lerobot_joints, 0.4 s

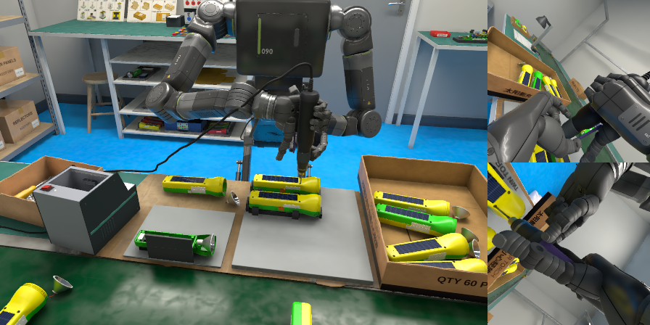R joints 50 22 -56 99 -84 31 45, 495 120 983, 72 69 -6, -69 72 -10, 13, tips 123 6 25, 20 37 83, 5 31 82, -13 38 82, -27 34 81. L joints 11 16 -58 116 110 83 -17, 441 79 901, 95 -30 -4, -30 -96 1, 28, tips 14 -14 125, 15 -70 125, 7 -43 65, -10 -40 58, -22 -39 53. Torso joints 270. Camera 1252 3 1322, -86 -9 -50, -10 99 1
{"right_j1.pos": 50.1, "right_j2.pos": 22.0, "right_j3.pos": -56.2, "right_j4.pos": 99.4, "right_j5.pos": -84.2, "right_j6.pos": 31.2, "right_j7.pos": 45.1, "right_grip.pos": 14, "right_thumb_x.pos": 122.5, "right_thumb_y.pos": 5.7, "right_thumb_z.pos": 25.3, "right_index_x.pos": 20.0, "right_index_y.pos": 36.6, "right_index_z.pos": 82.9, "right_middle_x.pos": 5.3, "right_middle_y.pos": 31.3, "right_middle_z.pos": 81.9, "right_ring_x.pos": -13.3, "right_ring_y.pos": 37.7, "right_ring_z.pos": 82.0, "right_little_x.pos": -26.7, "right_little_y.pos": 34.2, "right_little_z.pos": 81.5, "left_j1.pos": 10.9, "left_j2.pos": 15.9, "left_j3.pos": -57.7, "left_j4.pos": 115.8, "left_j5.pos": 109.7, "left_j6.pos": 82.9, "left_j7.pos": -17.2, "left_grip.pos": 29, "left_thumb_x.pos": 14.2, "left_thumb_y.pos": -13.5, "left_thumb_z.pos": 124.6, "left_index_x.pos": 14.5, "left_index_y.pos": -70.2, "left_index_z.pos": 125.0, "left_middle_x.pos": 6.8, "left_middle_y.pos": -43.3, "left_middle_z.pos": 65.4, "left_ring_x.pos": -9.5, "left_ring_y.pos": -39.7, "left_ring_z.pos": 58.3, "left_little_x.pos": -21.5, "left_little_y.pos": -39.4, "left_little_z.pos": 53.3, "t1.pos": 269.7}

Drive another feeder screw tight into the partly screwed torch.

{"right_j1.pos": 52.3, "right_j2.pos": 31.9, "right_j3.pos": -53.0, "right_j4.pos": 107.9, "right_j5.pos": -86.5, "right_j6.pos": 30.7, "right_j7.pos": 55.2, "right_grip.pos": 12, "right_thumb_x.pos": 122.5, "right_thumb_y.pos": 5.8, "right_thumb_z.pos": 25.7, "right_index_x.pos": 19.9, "right_index_y.pos": 35.1, "right_index_z.pos": 76.7, "right_middle_x.pos": 5.3, "right_middle_y.pos": 29.8, "right_middle_z.pos": 77.0, "right_ring_x.pos": -13.8, "right_ring_y.pos": 39.2, "right_ring_z.pos": 76.9, "right_little_x.pos": -27.4, "right_little_y.pos": 32.1, "right_little_z.pos": 76.9, "left_j1.pos": 6.2, "left_j2.pos": 20.2, "left_j3.pos": -58.4, "left_j4.pos": 122.8, "left_j5.pos": 107.5, "left_j6.pos": 84.5, "left_j7.pos": -18.1, "left_grip.pos": 52, "left_thumb_x.pos": 14.9, "left_thumb_y.pos": -0.5, "left_thumb_z.pos": 124.1, "left_index_x.pos": 15.0, "left_index_y.pos": -92.2, "left_index_z.pos": 125.2, "left_middle_x.pos": 6.8, "left_middle_y.pos": -43.2, "left_middle_z.pos": 71.9, "left_ring_x.pos": -9.5, "left_ring_y.pos": -39.7, "left_ring_z.pos": 61.3, "left_little_x.pos": -21.1, "left_little_y.pos": -39.4, "left_little_z.pos": 55.8, "t1.pos": 270.0}
